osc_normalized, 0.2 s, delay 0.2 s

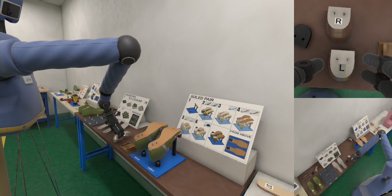R 640 19 56, 34 12 -93, 34 -94 1, 63, tips 0 -44 170, 15 42 171, -15 42 171. Base. Camera 463 -1005 537, 36 91 -19, 93 -37 3

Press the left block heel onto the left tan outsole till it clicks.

[0.021, 0.009, -0.064, 0.000, 0.000, 0.000, 0.17, 0.000, 0.000, 0.000, 0.000, 0.000, 0.000, 0.000, 0.000, 0.000, 0.000, 0.000, 0.000]
